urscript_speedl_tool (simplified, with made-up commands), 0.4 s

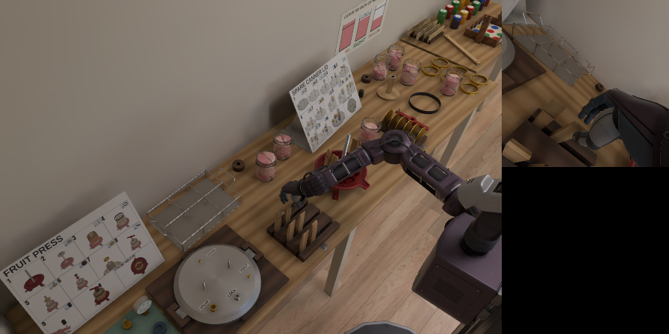R 135 1196 922, 0 100 0, -70 0 71, 21, tips 12 23 105, 20 56 106, 5 56 105, -9 34 55, -18 33 50. Base. Camera 1331, 0 74 68, 100 0 0

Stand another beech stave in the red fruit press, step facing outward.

speedl(in_tool([0.001, -0.001, 0.014, 0.00, 0.00, 0.00]), a=5)
rq_move(187)
set_thumb([0.000, 0.000, 0.000])
set_index([0.000, 0.000, 0.000])
set_middle([0.000, 0.000, 0.000])
set_ring([0.000, 0.000, 0.000])
set_little([0.000, 0.000, 0.000])
set_base([0.000, 0.000, 0.000])
